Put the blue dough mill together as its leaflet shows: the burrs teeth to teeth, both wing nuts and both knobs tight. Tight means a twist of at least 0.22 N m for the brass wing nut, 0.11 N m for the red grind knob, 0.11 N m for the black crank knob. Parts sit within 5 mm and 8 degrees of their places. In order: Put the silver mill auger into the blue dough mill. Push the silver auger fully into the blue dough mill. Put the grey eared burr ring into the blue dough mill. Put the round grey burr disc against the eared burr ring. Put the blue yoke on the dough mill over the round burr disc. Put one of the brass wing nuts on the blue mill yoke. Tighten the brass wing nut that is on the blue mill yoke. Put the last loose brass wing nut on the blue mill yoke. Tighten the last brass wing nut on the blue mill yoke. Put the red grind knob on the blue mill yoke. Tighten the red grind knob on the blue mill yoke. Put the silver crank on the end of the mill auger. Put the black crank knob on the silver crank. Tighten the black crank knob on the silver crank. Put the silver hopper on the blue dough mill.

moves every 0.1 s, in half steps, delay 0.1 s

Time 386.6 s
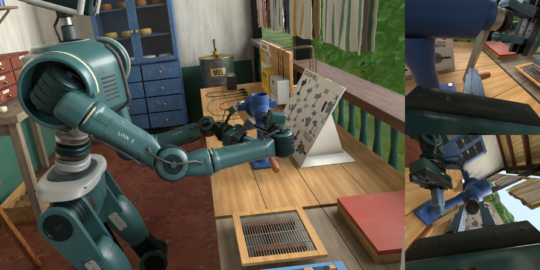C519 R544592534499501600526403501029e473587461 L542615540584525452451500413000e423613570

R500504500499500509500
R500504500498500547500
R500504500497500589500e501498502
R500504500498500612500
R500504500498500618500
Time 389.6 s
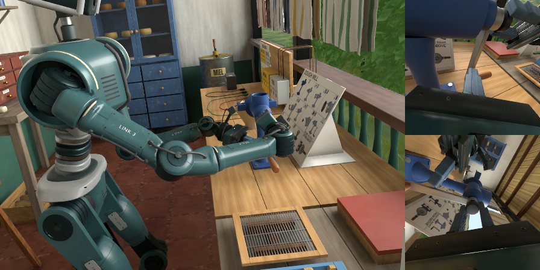C519 R545591534499500600462407500028e476582452 L542615540584525452451500413000e423613570

hold
hold
hold
R497506499500498500514
R497506499500498500511
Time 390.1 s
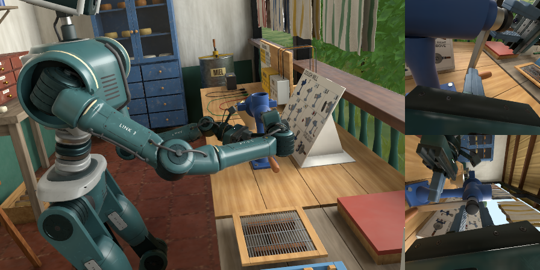C519 R545591534499501600483401501028e476582451 L542615540584525452451500413000e423613570

hold
hold
R501500502500500475500
R500500500501500430500
R500500500500500397500
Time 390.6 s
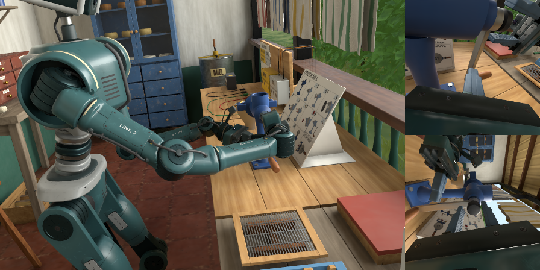C519 R544592534498501600471404500039e476582452 L542615540584525452451500413000e423613570

R500500500501500384500
R500500500502498384500
R500500500502498384500
R500500500501500384500
R500500500500500382500
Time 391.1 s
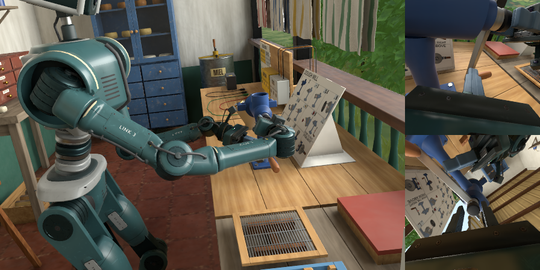C519 R544592534498501600406465498039e476583454 L542615540584525452451500413000e423613570

R500500500502500382500
R500500500502500384500
R500502500501500384500
R502500499501500384500e496506514
R502500499502500382500
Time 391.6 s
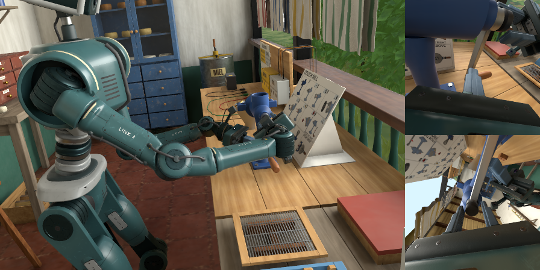C519 R544592534498501600423563498039e475585455 L542615540584525452451500413000e423613570

R500500500502500382500
R500500500501500384500
R500500500501498384500
R500500500501498384500
R500500500502500382500
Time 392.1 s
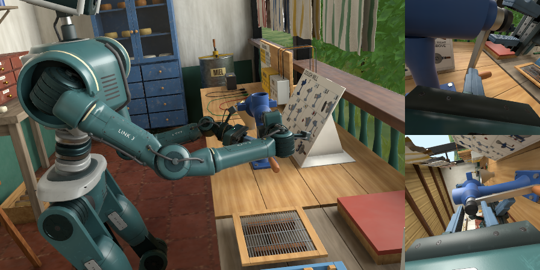C519 R544592534498501600516599499039e474586458 L542615540584525452451500413000e423613570

R500500500502500382500
R500500500502500384500
R500498500502498384500
R500500500501498384500
R502500499500500382500
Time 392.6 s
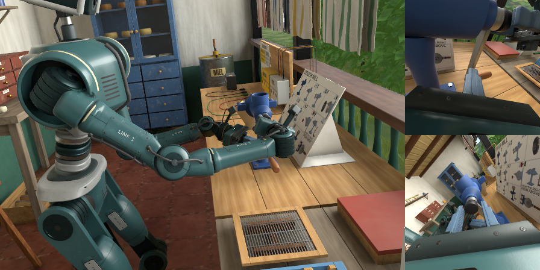C519 R544592534498501600593536502039e473586459 L542615540584525452451500413000e423613570

R500500500502500384500e495506512
R500500500502500384500
R501500502501500384500
R500500500500500382500
R500500500500498382500
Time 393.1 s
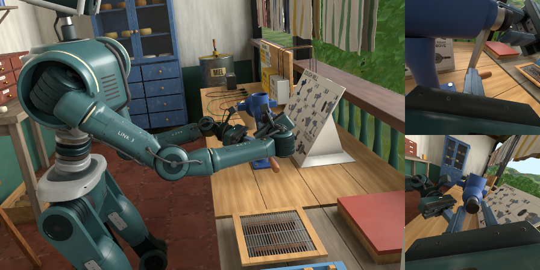C519 R544592534498501600578437502039e473587461 L542615540584525452451500413000e423613570

R500502500502498407500
R500500500502500453500
R500500500500500487500
hold
R500500500500500500478
